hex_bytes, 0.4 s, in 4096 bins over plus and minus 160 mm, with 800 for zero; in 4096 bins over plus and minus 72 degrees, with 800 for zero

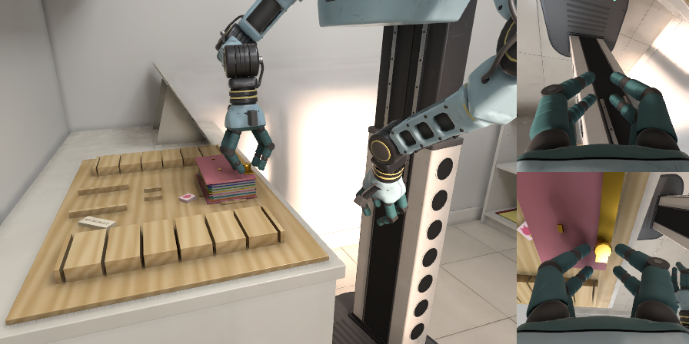R -28 260 763, 4 100 -7, 91 -1 41, 32, tips 19 -24 131, 19 24 131, -19 23 131, -19 -23 131. L 275 381 758, 11 88 45, -62 -29 72, 19, tips 19 18 131, 19 -18 131, -19 -18 131, -19 18 131. Base. Camera 1140, -1 34 94, 100 2 0

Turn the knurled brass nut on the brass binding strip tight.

7FA8197FC7F2803753B7F800800800800800800800800800800800800800800800800800800D26800800800800800800800800800800800800800800800
